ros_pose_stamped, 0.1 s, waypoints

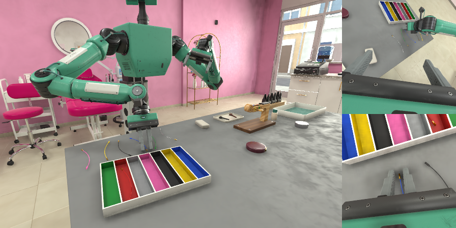R 583 -370 16, 51 -23 -83, -42 -91 -1, 18. L 461 36 283, 31 -76 -58, -79 -54 30, 110. Camera 1074 -680 313, -72 63 -29, 66 75 -2
right_pose: {position: {x: 0.5830, y: -0.3701, z: 0.0157}, orientation: {x: 0.933, y: -0.208, z: 0.287, w: 0.059}}
right_gripper: {position: 0.0177}
left_pose: {position: {x: 0.4615, y: 0.0362, z: 0.2828}, orientation: {x: 0.815, y: -0.353, z: 0.327, w: 0.323}}
left_gripper: {position: 0.1100}

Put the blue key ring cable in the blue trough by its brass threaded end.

right_pose: {position: {x: 0.5829, y: -0.3699, z: 0.0156}, orientation: {x: 0.935, y: -0.205, z: 0.284, w: 0.056}}
right_gripper: {position: 0.0000}
left_pose: {position: {x: 0.4615, y: 0.0355, z: 0.2828}, orientation: {x: 0.815, y: -0.353, z: 0.328, w: 0.323}}
